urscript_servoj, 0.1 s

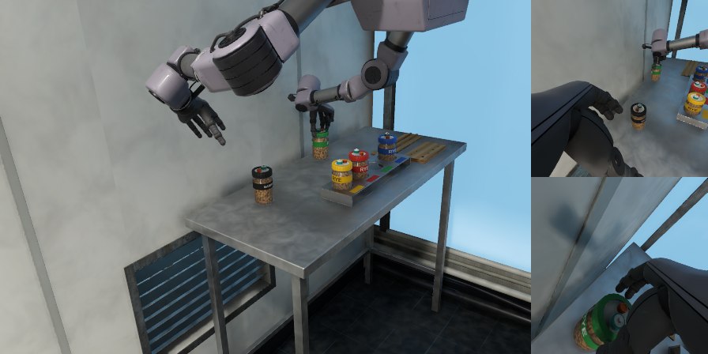R joints 20 -4 53 -43 -73 95, 518 -333 118, 0 0 -100, 15 -99 0, 76, tips 15 2 124, 25 93 126, 5 93 125, -11 40 64, -27 37 57. L joints -16 66 116 102 -58 -20, 353 331 321, -30 -40 -87, -77 63 -2, 86, tips 15 4 124, 25 -97 126, 5 -97 126, -15 -98 122, -38 -95 107. Torso joints 742. Base. Camera -521 1100 687, 63 -67 -39, -75 -66 -7
servoj([0.3510, -0.0705, 0.9302, -0.7432, -1.2767, 1.6628]) # right
rq_move(53) # right
set_thumb([0.015, 0.002, 0.124]) # right
set_index([0.025, 0.093, 0.126]) # right
set_middle([0.005, 0.093, 0.125]) # right
set_ring([-0.011, 0.040, 0.064]) # right
set_little([-0.027, 0.037, 0.057]) # right
servoj([-0.2791, 1.1463, 2.0163, 1.7873, -1.0078, -0.3485]) # left
rq_move(25) # left
set_thumb([0.015, 0.004, 0.124]) # left
set_index([0.025, -0.097, 0.126]) # left
set_middle([0.005, -0.097, 0.126]) # left
set_ring([-0.015, -0.098, 0.122]) # left
set_little([-0.038, -0.095, 0.107]) # left
set_torso([0.742])
set_base([0.000, 0.000, 0.0000])

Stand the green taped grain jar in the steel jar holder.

servoj([0.2388, -0.0456, 1.0959, -0.6894, -1.1011, 1.3306]) # right
rq_move(45) # right
set_thumb([0.015, 0.000, 0.124]) # right
set_index([0.025, 0.094, 0.125]) # right
set_middle([0.005, 0.094, 0.125]) # right
set_ring([-0.011, 0.040, 0.066]) # right
set_little([-0.027, 0.037, 0.059]) # right
servoj([-0.2788, 1.1449, 2.0163, 1.7861, -1.0086, -0.3482]) # left
set_thumb([0.015, 0.005, 0.124]) # left
set_index([0.025, -0.098, 0.126]) # left
set_ring([-0.016, -0.098, 0.122]) # left
set_base([0.000, 0.000, -0.0001])
